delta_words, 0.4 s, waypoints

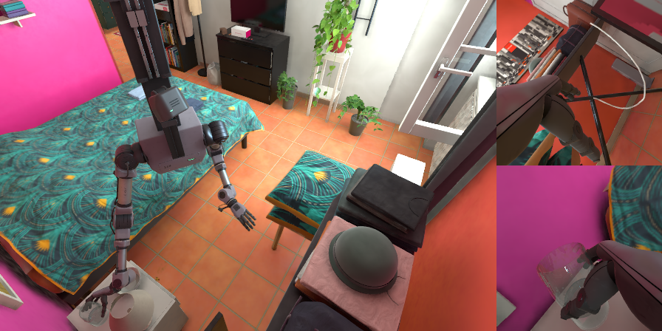R -812 1443 335, -25 52 -82, -97 -8 25, 86, tips 15 -4 125, 25 100 126, 5 95 126, -15 93 122, -38 93 108. L -21 1298 753, 60 71 -37, -27 62 74, 96, tips 15 12 123, 26 -105 124, 5 -106 125, -16 -106 122, -40 -102 103. Base. Camera 1531, -1 73 69, 100 1 0

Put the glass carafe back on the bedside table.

R down 1 near 1 tipaway 0 close 13t501508501i500497501m499497500r500500500l500500500 L right 0 B500500500
